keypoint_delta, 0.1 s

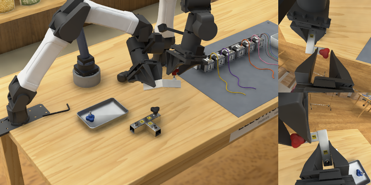R 69 841 1172, 27 45 -85, -82 -35 -44, 25. L 121 814 1202, -20 94 -28, 84 31 45, 40. Camera 986, 1 60 80, 100 -2 0

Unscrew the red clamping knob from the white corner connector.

R500500500492497496509504505 L497499499493496494515507510
